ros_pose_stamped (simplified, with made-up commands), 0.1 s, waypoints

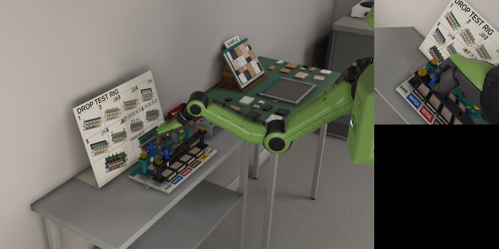R 687 -221 106, 0 0 -100, 98 -18 0, 4, tips 15 37 124, 24 62 126, 6 49 124, -10 41 59. Base. Camera 427 1174 972, 12 -87 -47, -99 -13 0
pose: {position: {x: 0.6871, y: -0.2210, z: 0.1063}, orientation: {x: 0.768, y: 0.641, z: 0.002, w: 0.001}}
gripper: {position: 0.0039}
thumb: {thumb_x: 0.0147, thumb_y: 0.0365, thumb_z: 0.1238}
index: {index_x: 0.0240, index_y: 0.0622, index_z: 0.1256}
middle: {middle_x: 0.0059, middle_y: 0.0487, middle_z: 0.1235}
ring: {ring_x: -0.0100, ring_y: 0.0413, ring_z: 0.0591}
base: {forward: 0.0000, left: 0.0000, turn_left: 0.000}

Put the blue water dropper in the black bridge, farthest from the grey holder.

pose: {position: {x: 0.6866, y: -0.2202, z: 0.1072}, orientation: {x: 0.771, y: 0.637, z: 0.000, w: 0.002}}
gripper: {position: 0.0068}
thumb: {thumb_x: 0.0147, thumb_y: 0.0345, thumb_z: 0.1238}
index: {index_x: 0.0240, index_y: 0.0642, index_z: 0.1246}
middle: {middle_x: 0.0059, middle_y: 0.0507, middle_z: 0.1235}
ring: {ring_x: -0.0100, ring_y: 0.0414, ring_z: 0.0591}
base: {forward: -0.0001, left: 0.0000, turn_left: 0.000}
